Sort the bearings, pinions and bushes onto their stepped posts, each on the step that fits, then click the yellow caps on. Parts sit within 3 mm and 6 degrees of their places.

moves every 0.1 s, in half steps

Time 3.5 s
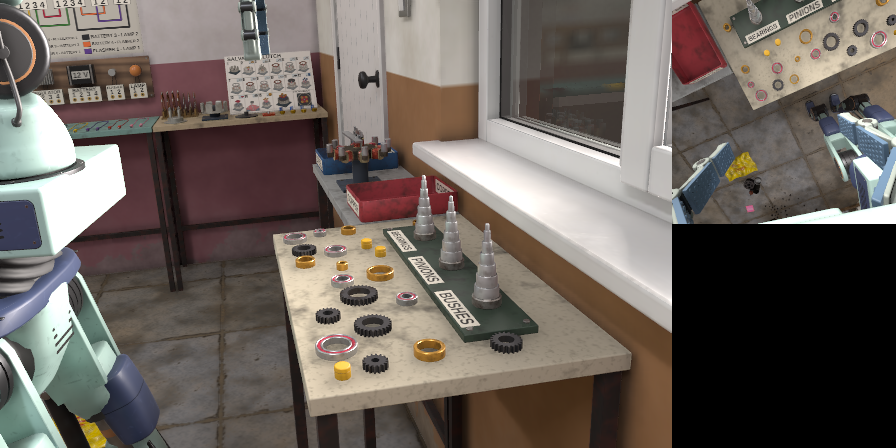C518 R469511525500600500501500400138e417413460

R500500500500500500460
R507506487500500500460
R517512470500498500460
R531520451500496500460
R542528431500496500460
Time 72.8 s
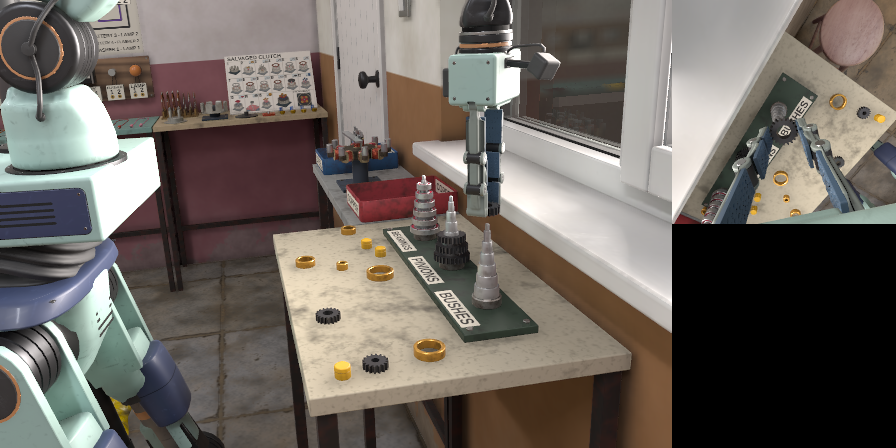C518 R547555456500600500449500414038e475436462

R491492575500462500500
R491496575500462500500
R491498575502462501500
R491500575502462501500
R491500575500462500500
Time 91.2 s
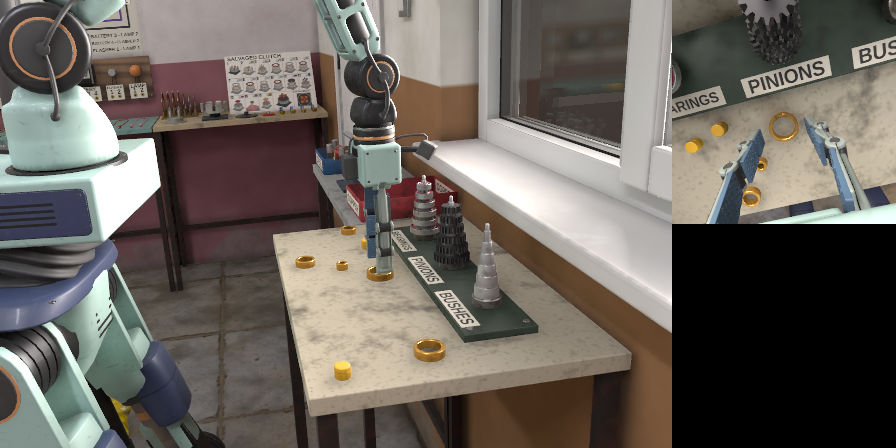C518 R513589494500600499517499401061e475441480

hold
R500514500
R500526500
R502524501
R500512500500500500471
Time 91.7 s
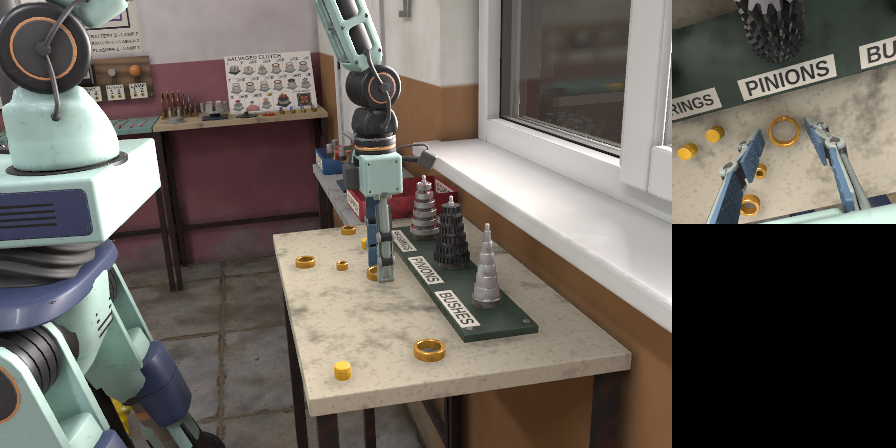C518 R514593494500600499517499401061e477444481

R498506499
hold
R500502500
hold
hold
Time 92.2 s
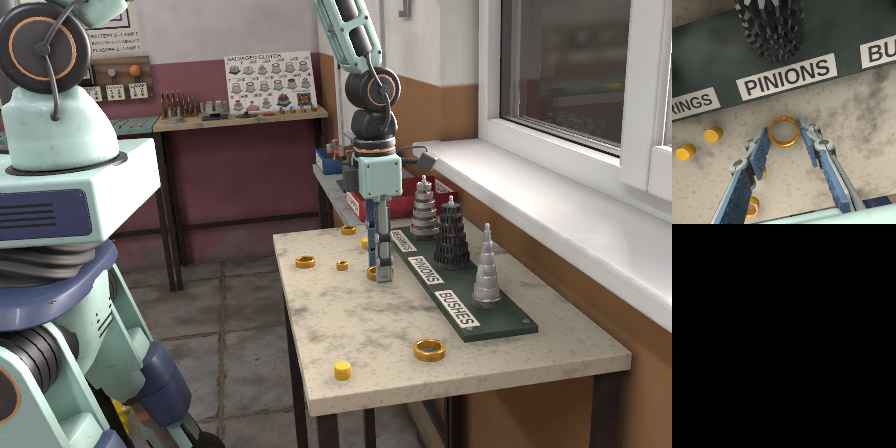C518 R514593494500600500517500401044e477444481

R504478498
R510452490
R524434473
R540430457
R553434447
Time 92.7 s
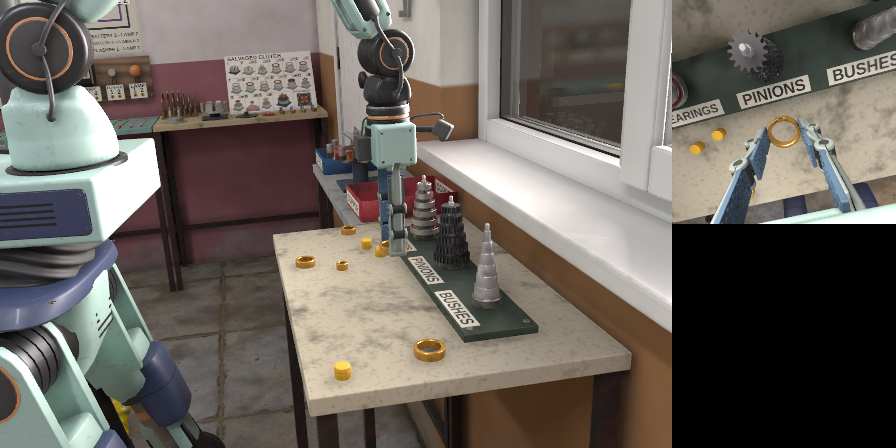C518 R520579487500600500517500401044e473437475

R556442442
R557444440500500500500
R559444439
R560446437
R560450437
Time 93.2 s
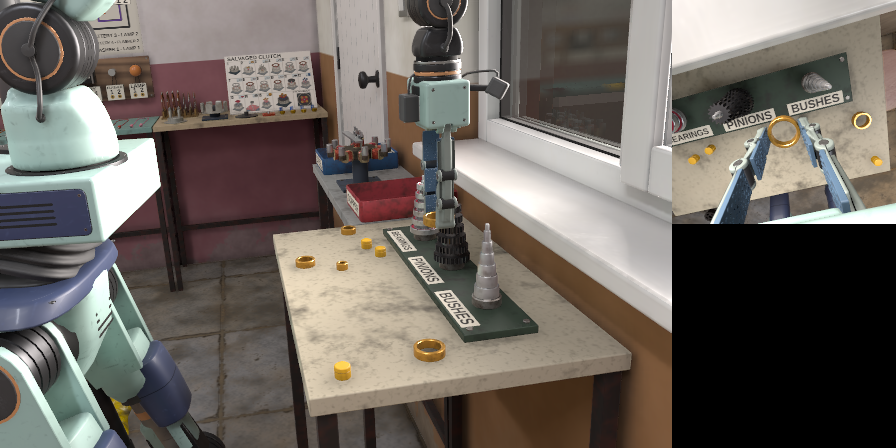C518 R536563470500600500517500401044e472434463

R560456437
R557466440
R548486451
R534504466
R518508481
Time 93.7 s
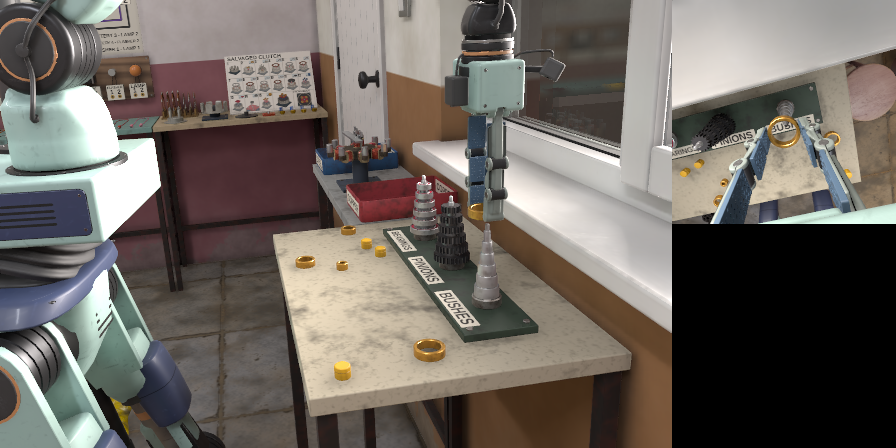C518 R549558457500600500517500401044e476438456

hold
hold
hold
R500522500
R500550500
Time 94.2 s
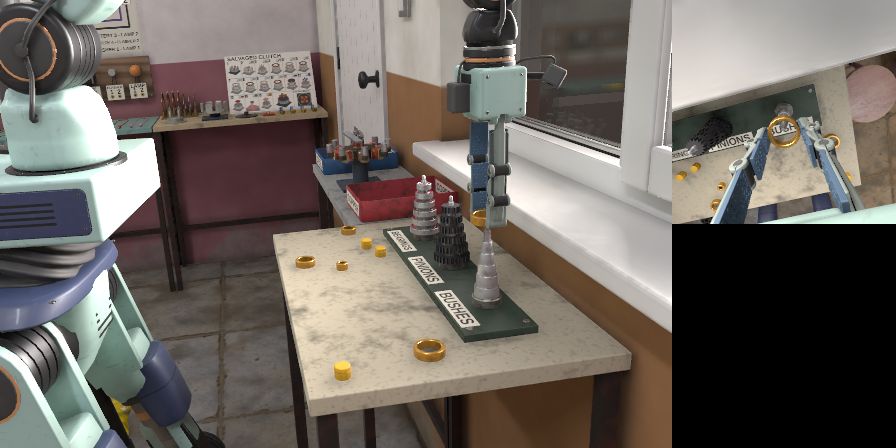C518 R549562457500600500517500401044e477439456

R502576501
R502586501
R500580500
R500566500
R500544500
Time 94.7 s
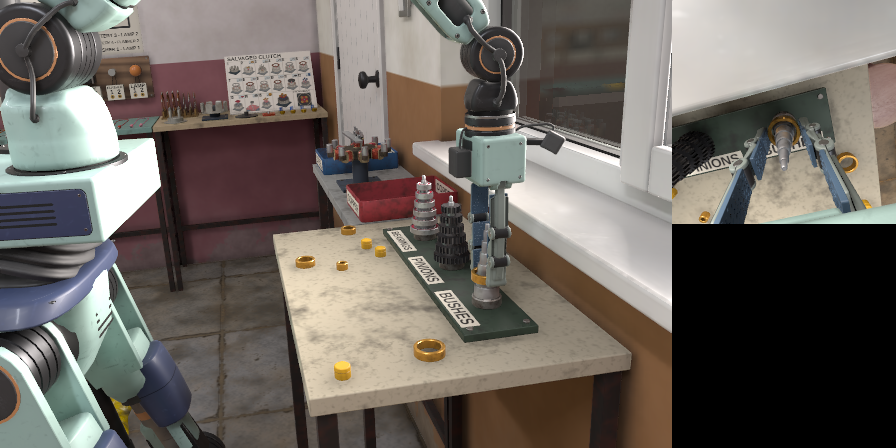C518 R549583457499600500517500401044e486450456

R499528502
R500520500
R500518500
R500510500
hold
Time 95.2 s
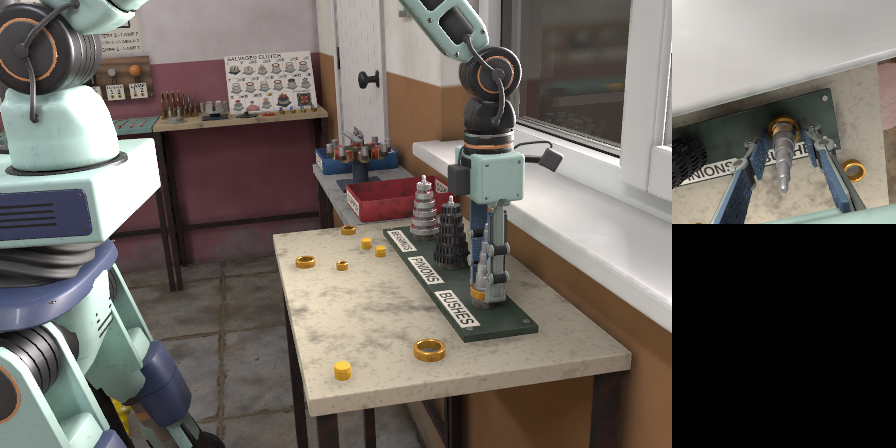C518 R549587457500600500517500401044e488453456

hold
R500502500500500500511
hold
hold
hold
R496488499
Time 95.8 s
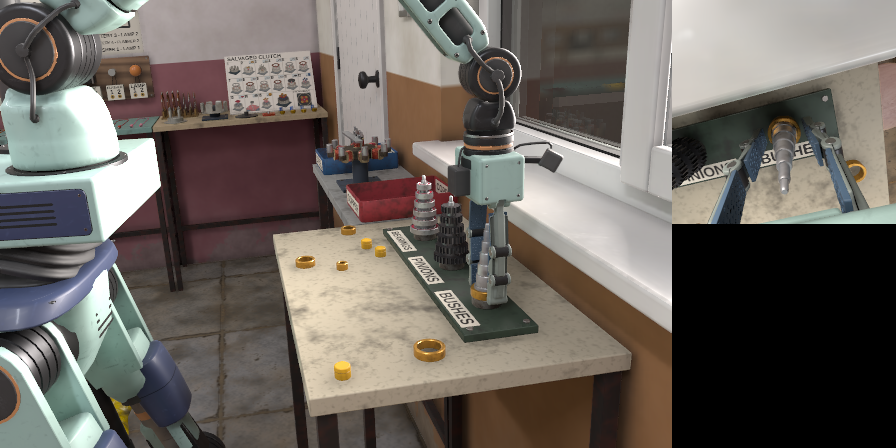C518 R549587457500600500517500401055e488453456

R488468499
R470462491
R442476481
R430494457
R433506432
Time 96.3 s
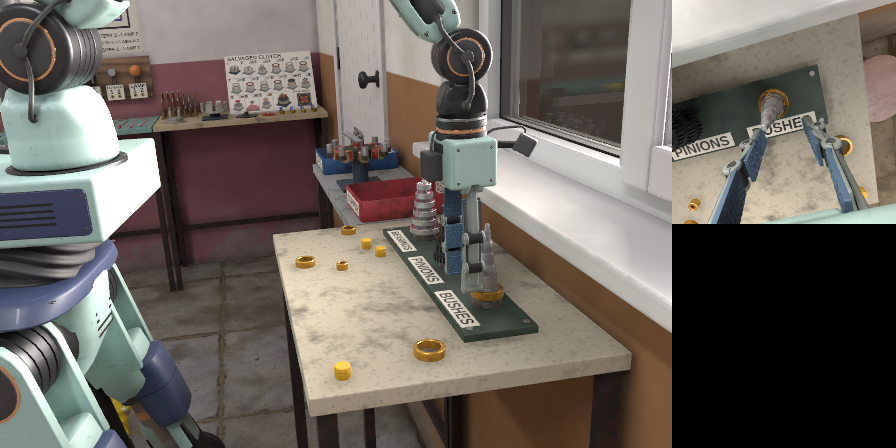C518 R538581452501600500517499401055e481443454

R444514413
R454518406
R463524417
R473532441
R485530470
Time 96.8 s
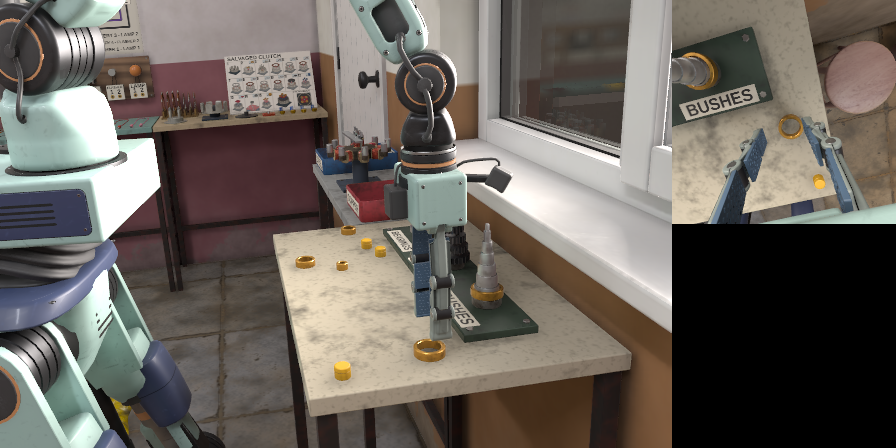C518 R526587430500600500517500401055e479443440

R495514489
R500502497
hold
hold
R500514500
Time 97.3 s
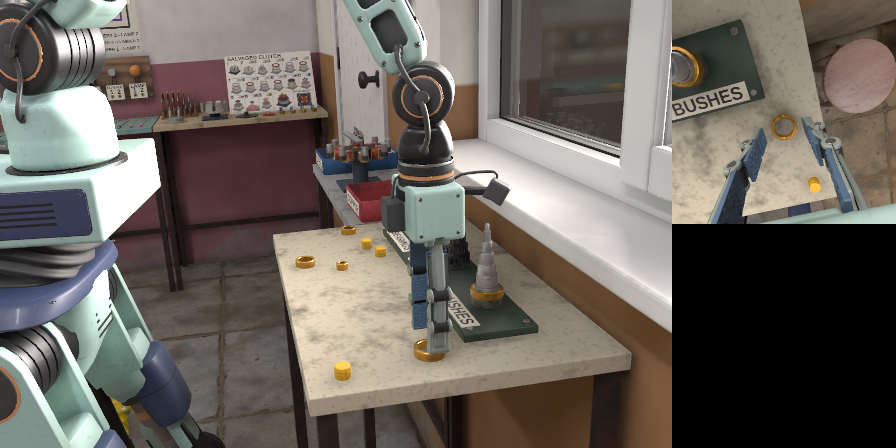C518 R525589429500600500517500401055e480444439

R500526500
R500524500
R500512500500500500472
R500506500
hold
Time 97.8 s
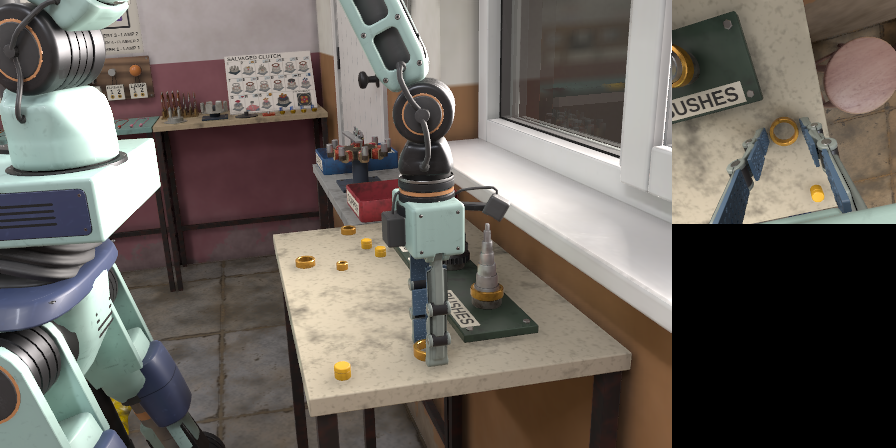C518 R525593429500600500517500401043e482447438

hold
hold
R502476504
R509450509
R520430524
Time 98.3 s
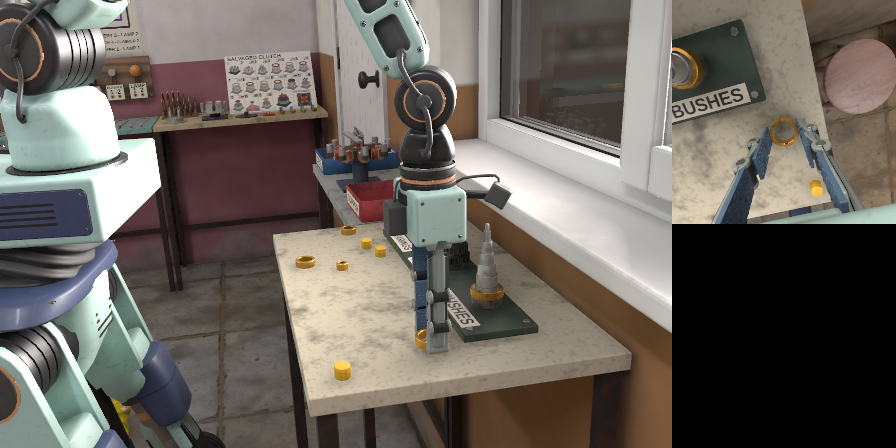C518 R526588430500600500517500401039e480444440

R530420537
R539420548
R543426553
R548428557
R550432558
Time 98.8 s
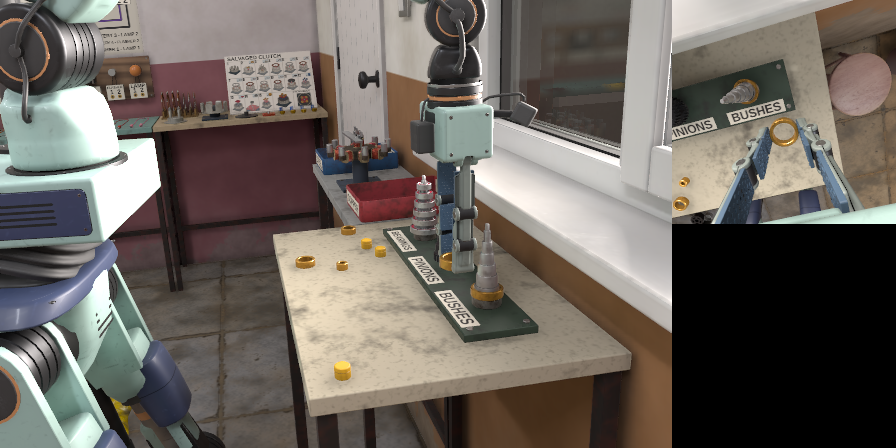C518 R537567442500600499517499401039e474436449

R549442559
R547454558
R539480548
R532504535
R516510519
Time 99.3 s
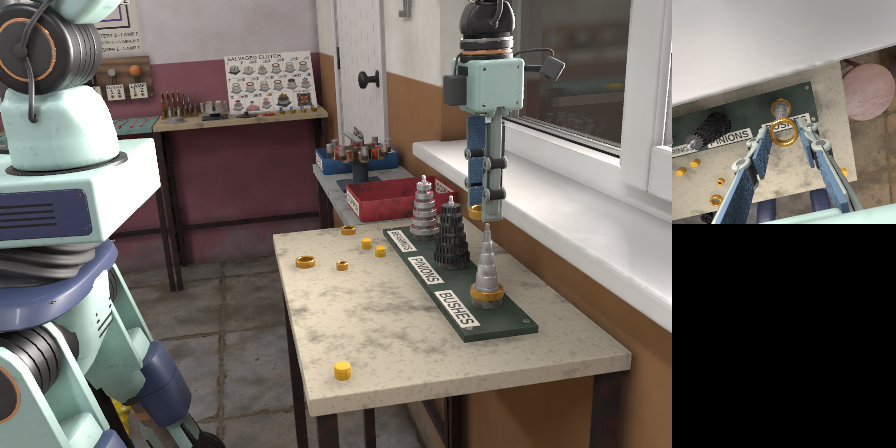C518 R547558455499600499517499401039e476438455

R505502506
R500498500
hold
R500504500
R500520500
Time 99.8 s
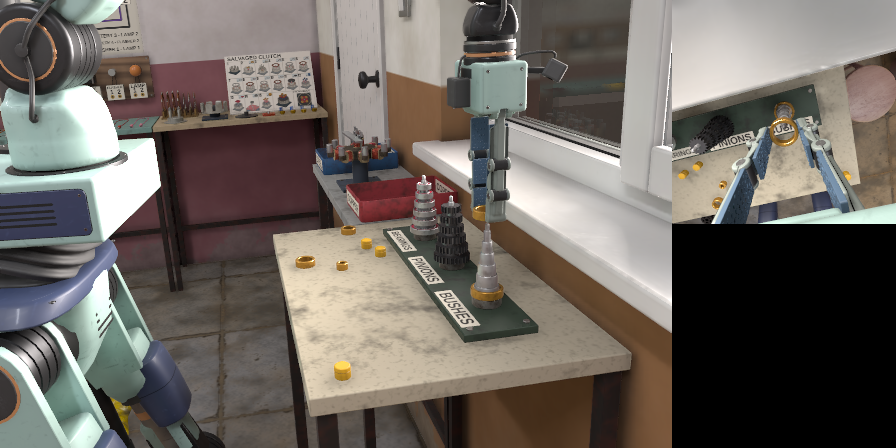C518 R549559457500600500517500401039e477438456

R500538500
R500560500
R498574499
R498570499
R500554500
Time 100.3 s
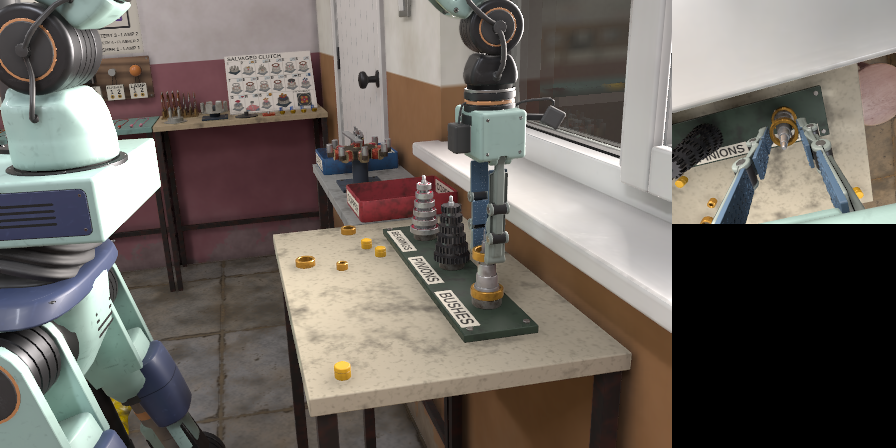C518 R549575457500600500517500401039e483446456

R500538500
R500526500
R500520500
R500518500
R500510500
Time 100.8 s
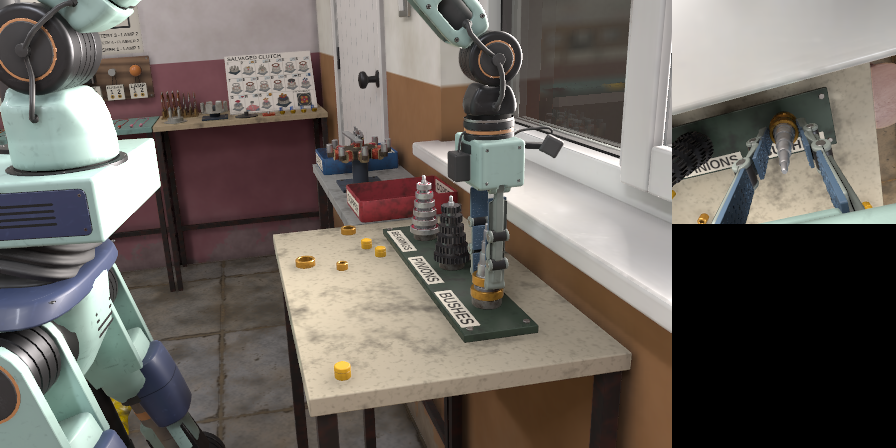C518 R549583457500600500517500401039e487451456

hold
hold
R500502500500500500511
hold
hold
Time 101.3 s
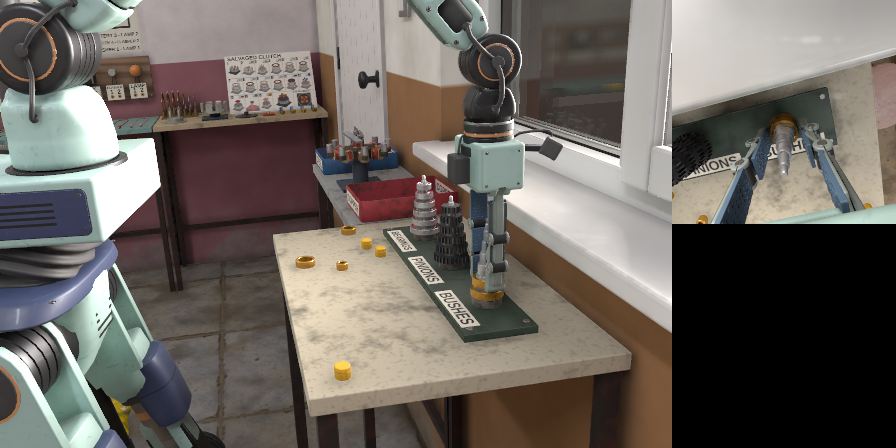C518 R549583457500600500517500401046e487451456

hold
R496488499
R491470499
R475464497
R451476497
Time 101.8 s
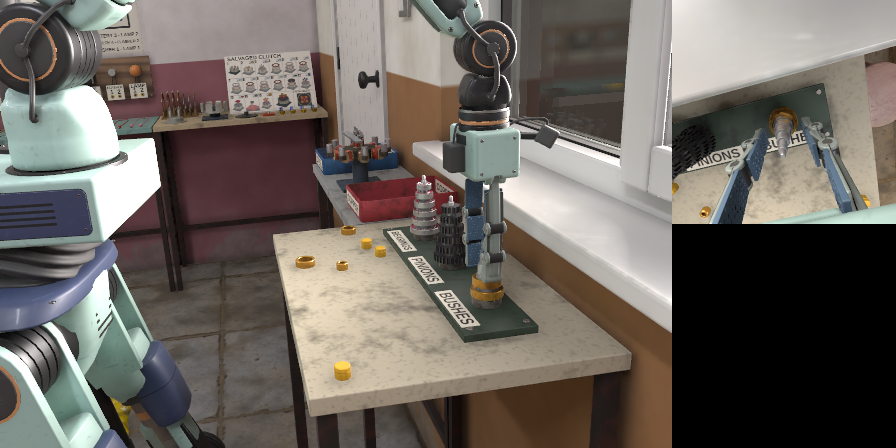C518 R546578456500600500517500401050e484446456

R431490507
R422500530
R421506552
R426510562
R428510566
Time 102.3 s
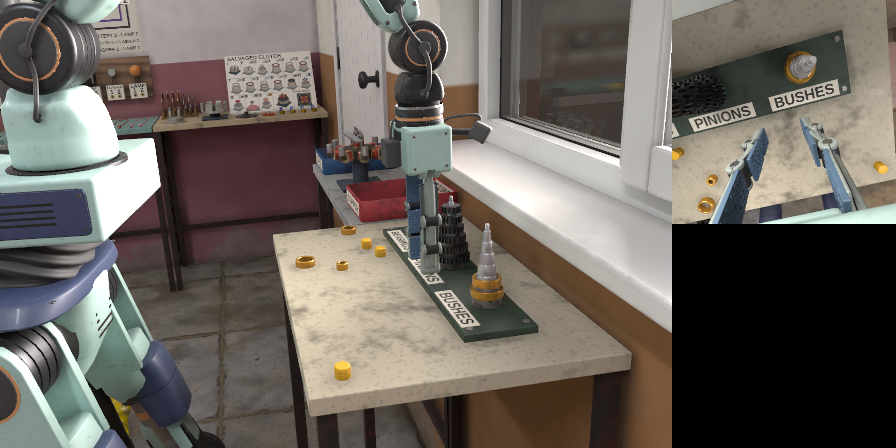C518 R526578466501600500517500401050e475437461

R430510570
R432510572
R430508573
R429508572
R430510570
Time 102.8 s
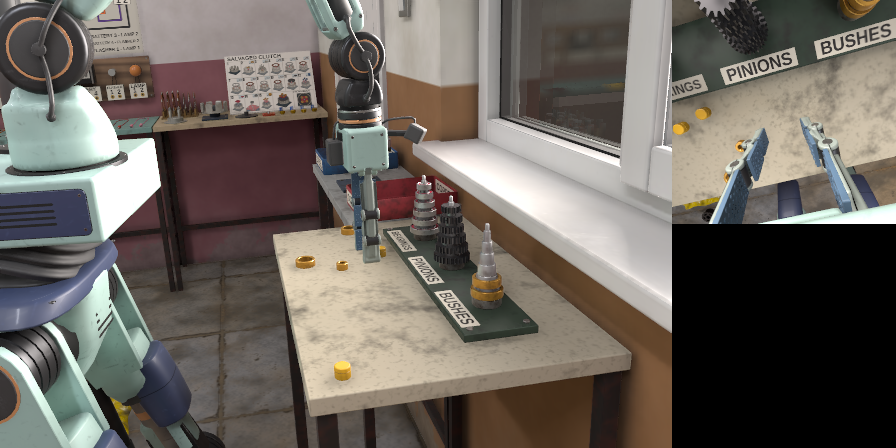C518 R506581486501600499517499401050e468433475

R433510570
R432510572
R430512570
R431516569
R443522560
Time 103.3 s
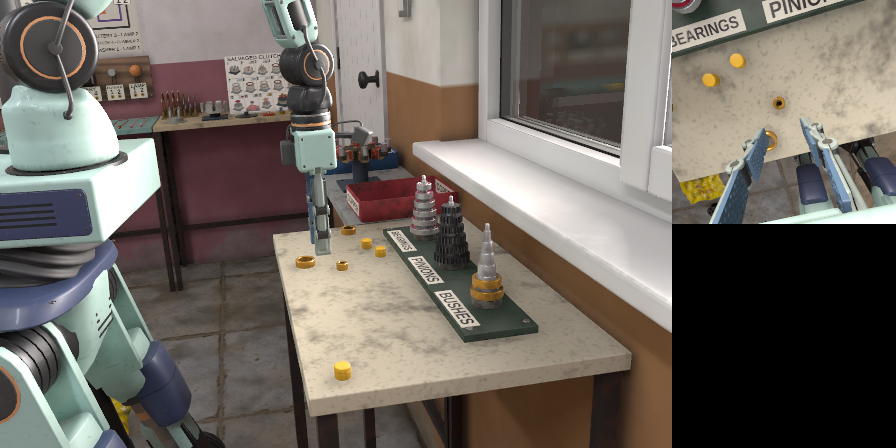C518 R488584506501600499517499401050e460432490

R461528541
R479524522
hold
hold
hold
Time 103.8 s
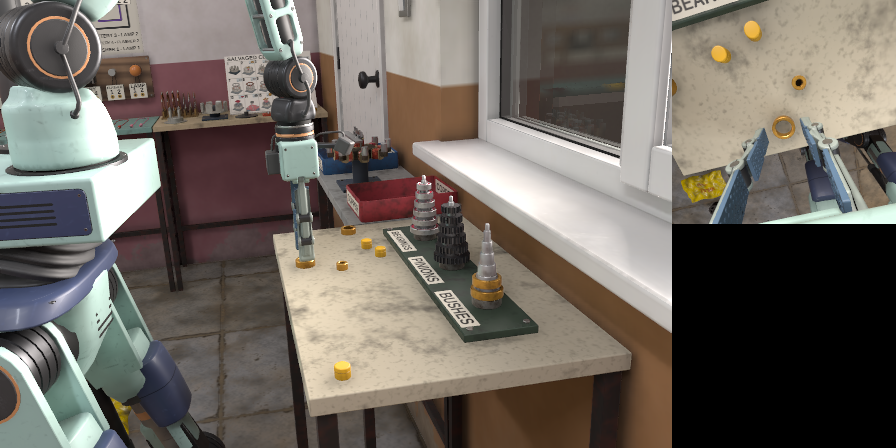C518 R482589512500600500517500401050e459435496

R500500500
R500508500
R500520500
R500524500
R500518500
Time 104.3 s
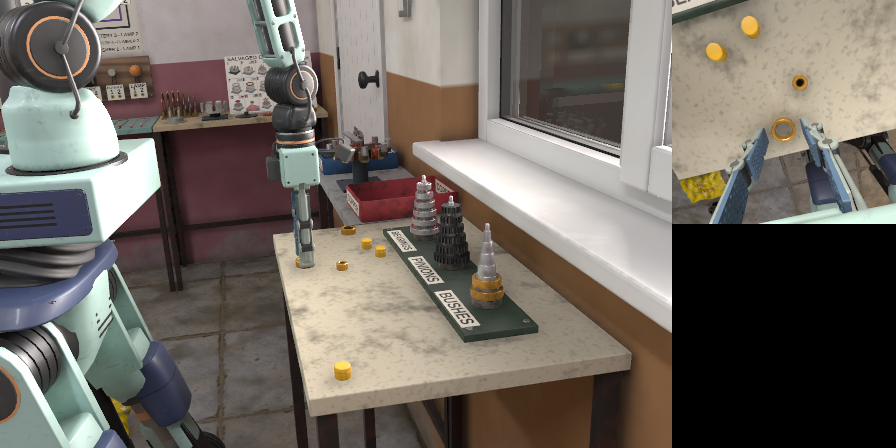C518 R482592512500600500517500401050e461438497

R500510500500500500472
hold
R500502500
hold
hold
